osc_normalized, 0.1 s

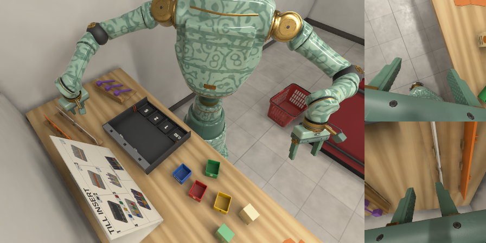R 395 -576 139, -16 -32 -93, 90 -43 -1, 36. L 434 388 204, 31 14 -94, 41 -91 0, 80. Base. Camera 890 28 857, -60 -13 -79, -23 97 2

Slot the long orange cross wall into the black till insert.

[0.001, 0.002, -0.048, 0.000, 0.000, 0.000, 0.35, -0.001, 0.001, -0.048, 0.000, 0.000, 0.000, -0.45, 0.000, 0.000, 0.000]
